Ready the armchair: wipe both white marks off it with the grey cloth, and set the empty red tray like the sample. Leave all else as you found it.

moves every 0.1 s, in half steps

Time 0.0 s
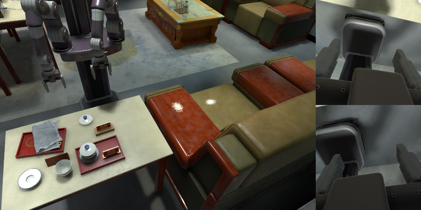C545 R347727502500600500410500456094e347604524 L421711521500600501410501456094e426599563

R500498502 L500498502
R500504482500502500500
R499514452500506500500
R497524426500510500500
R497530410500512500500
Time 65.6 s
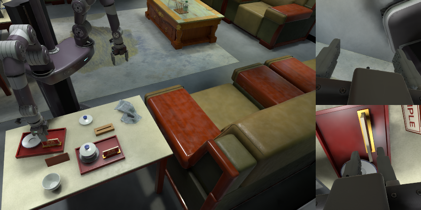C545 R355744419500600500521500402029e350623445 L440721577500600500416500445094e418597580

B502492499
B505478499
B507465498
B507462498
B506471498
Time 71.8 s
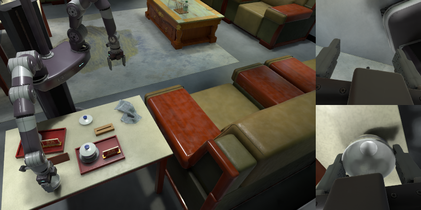C545 R381758361500600500520500402082e362658413 L437721561500600500416500446094e415597564

R496482506500502500500
R482460524500508500500
R463438545500518500500
R449432561500524500500
R441442571502528500500
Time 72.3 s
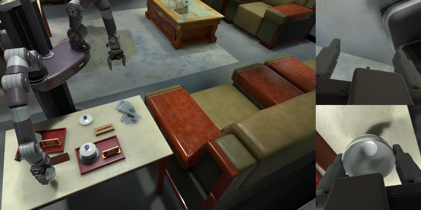C545 R374747369500600498509498400082e359642417 L437721561500600500416500446094e415597564

R437454575502530500500
R435464577502530500500
R433476581502530500500
R431488583502532502500
R431494583502534502500
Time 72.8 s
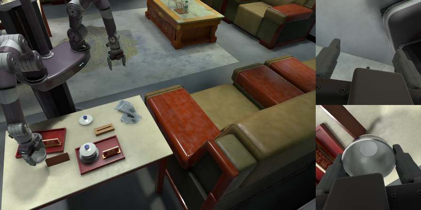C545 R358740388500600499482499402082e349625426 L437721561500600500416500446094e415597564

R431498583502534500500
R431500583502532500500
R431500583502532500500
R433500583502532502500
R431502585502534502500
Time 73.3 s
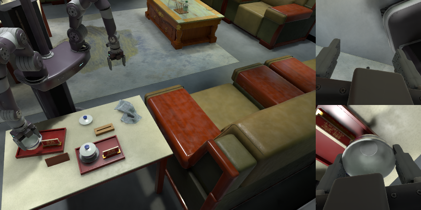C545 R340741409501600499454499411082e338619434 L437721561500600500416500446094e415597564

R433508583502532500500
R435512579502532500500
R445512567500528502500
R459508551500520502500e468506523 Le502500500
R478504530502510500500e482504518
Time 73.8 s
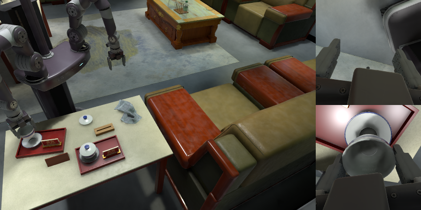C545 R325743427500600499433499426082e327618440 L437721561500600500416500446094e415597564

R490502512e492502508
R498500502500500500500
hold
hold
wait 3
R498500500
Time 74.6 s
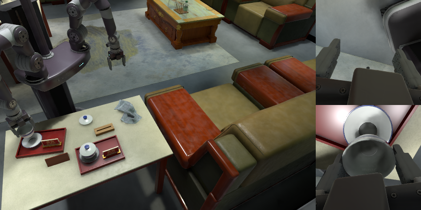C545 R324744428500600500432500427082e326619441 L437721561500600500416500446094e415597564

hold
hold
hold
R510508490e510512496 Le502500500
R518518480e516522492 Le504500500
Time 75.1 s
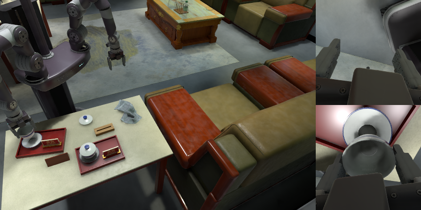C545 R324745427500600500432500427082e327620440 L437721561500600500416500446094e415597564

R518524482e514528488 Le504500500
R512526488e508528488 Le504500500
R506532496e504532492 Le504500500
R502532500e502534498 Le504500500
R500526502
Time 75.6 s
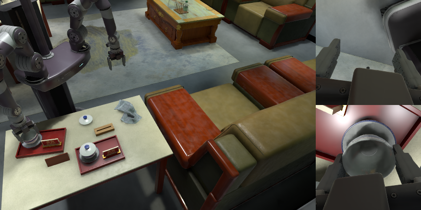C545 R327753424500600500432500427082e329628437 L437721561500600500416500446094e416597564

R500516502
hold
hold
hold
R500502500500500500512
R500500500
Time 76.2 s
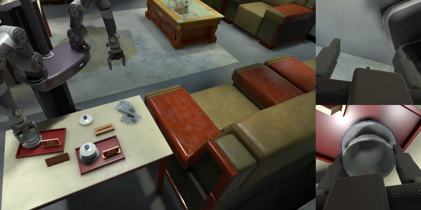C545 R327755424500600500432500427082e329630437 L437721562500600500416500446094e416597564

hold
hold
R498496502
hold
hold
hold
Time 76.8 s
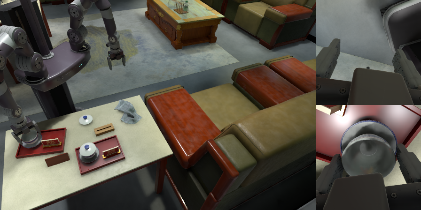C545 R327755425500600500432500427094e329630437 L437721561500600500416500446094e416597564

R500470500e504476522
R506444502500500500494
R532442517
R562458529500500500489
R586476525
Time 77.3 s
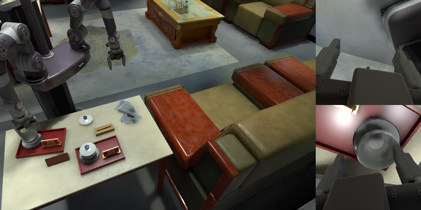C545 R331746427500600500432500427082e334620444 L437721562500600500416500446094e416597564

R596492518500500500497
R598500520
R598504528502500498496
R597506538e570506523
R593506545500500500495e567508533
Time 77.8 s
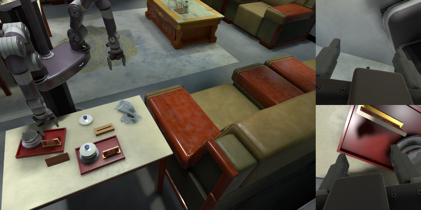C545 R359745434500600500432500427076e353620447 L437721561500600500416500446094e416597564

R587506551
R581508559500500498495
R575514569
R569516577502500498494
R561514581e551514557 Le502500500
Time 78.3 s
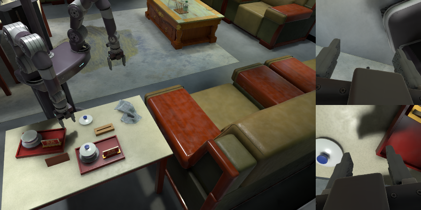C545 R380748449499600500432499427060e370623458 L437721561500600500416500446094e416597564

R553514587500500498493
R543514593
R535512593500500500497
R525510576
R517506558
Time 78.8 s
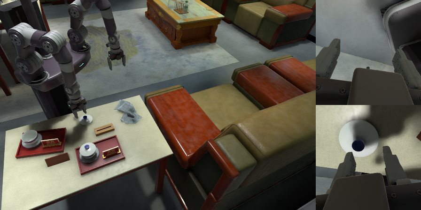C545 R390751470500600500432500426050e384626473 L437721562500600500416500446094e416597564

R509500534
hold
hold
hold
hold
